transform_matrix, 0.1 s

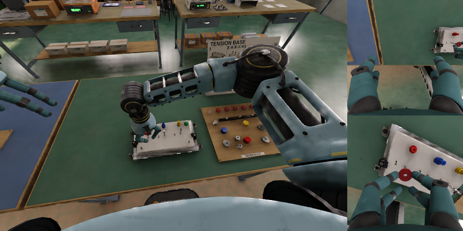R 372 67 100, 0 0 -100, 40 -92 0, 22, tips 19 -19 131, 19 20 131, -19 15 130, -19 -15 130. L 378 362 310, 0 0 -100, 0 -100 0, 112, tips 19 66 131, 19 -66 131, -19 -66 131, -19 66 131. Base. Camera 125 -7 570, 57 -8 -82, -13 -99 0
right matrix: 0.918 0.397 -0.002 0.372 0.397 -0.918 0.000 0.067 -0.002 -0.001 -1.000 0.100; gripper: 0.022; thumb: 0.019 -0.019 0.131; index: 0.019 0.020 0.131; middle: -0.019 0.015 0.130; ring: -0.019 -0.015 0.130
left matrix: 1.000 0.000 -0.002 0.378 0.000 -1.000 0.000 0.362 -0.002 0.000 -1.000 0.310; gripper: 0.112; thumb: 0.019 0.066 0.131; index: 0.019 -0.066 0.131; middle: -0.019 -0.066 0.131; ring: -0.019 0.066 0.131
base: 0.000 0.000 0.000

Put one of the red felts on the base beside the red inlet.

right matrix: 0.918 0.397 -0.002 0.371 0.397 -0.918 0.000 0.067 -0.002 0.000 -1.000 0.094; gripper: 0.007; thumb: 0.019 -0.017 0.131; index: 0.019 0.016 0.130; ring: -0.019 -0.016 0.130
left matrix: 1.000 0.000 -0.002 0.378 0.000 -1.000 0.001 0.362 -0.002 -0.001 -1.000 0.310
